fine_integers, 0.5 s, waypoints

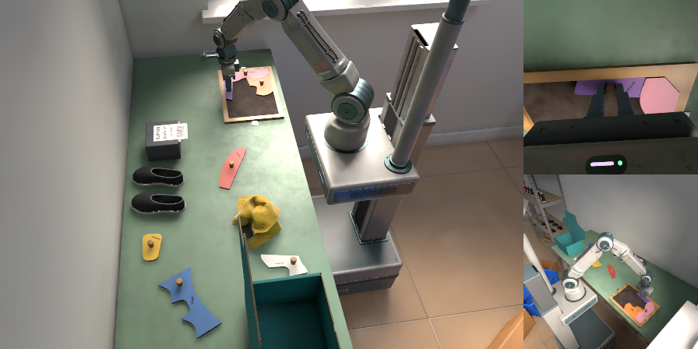R 422 -371 829, -1 0 -100, 1 -100 0, 16. Base. Camera 535 1014 1936, -12 -63 -77, -99 16 1
42188,-37056,82879,-31367,-193,107,1625,0,0,0

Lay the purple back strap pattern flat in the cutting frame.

42290,-37082,82871,-31383,-220,-20,2924,-8,0,2
